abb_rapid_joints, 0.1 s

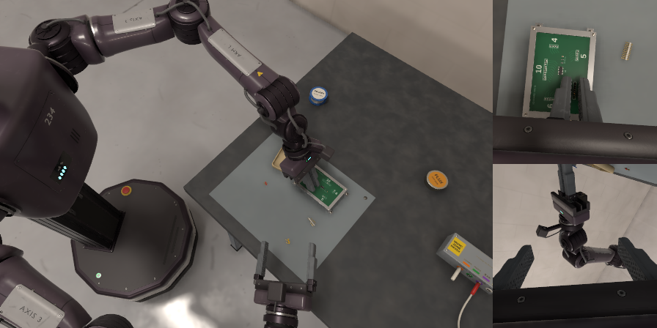R joints 73 27 -72 33 -72 74 164, 635 -110 121, 0 100 1, -91 0 -42, 100. L joints 92 27 -100 70 -53 1 100, 690 86 34, 40 -29 -87, -57 -82 1, 8. Torso joints 610. Camera 594 -269 859, -10 43 -90, 99 15 -3
T_ROB_R: MoveAbsJ [73.3,27.0,-72.4,33.3,-72.3,73.9,164.5], vmax, fine, tool0;
T_ROB_R: g_MoveTo 99.9;
T_ROB_L: MoveAbsJ [92.3,27.1,-99.5,69.7,-52.8,0.6,99.6], vmax, fine, tool0;
T_ROB_L: g_MoveTo 8.2;
Set_torso [610.5];

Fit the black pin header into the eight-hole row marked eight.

T_ROB_R: MoveAbsJ [73.2,27.0,-72.2,33.4,-72.5,73.7,164.3], vmax, fine, tool0;
T_ROB_L: MoveAbsJ [92.2,27.1,-99.5,69.8,-52.8,0.5,99.7], vmax, fine, tool0;
T_ROB_L: g_MoveTo 15.3;
